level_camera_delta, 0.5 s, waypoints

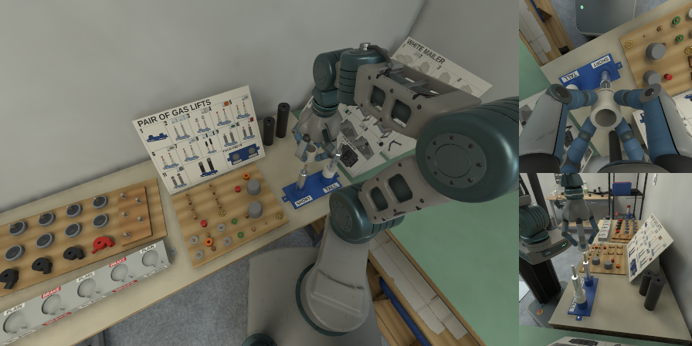R 151 523 420, 0 100 1, -73 -1 68, 39, tips 0 -29 157, 30 0 157, 0 29 157, -29 0 157. Base. Head 1 57. Camera 788, 0 84 55, 100 0 0

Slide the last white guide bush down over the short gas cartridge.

R501624499499498526485t500505499i492500497m500492497r508500497 B500500500 E500500
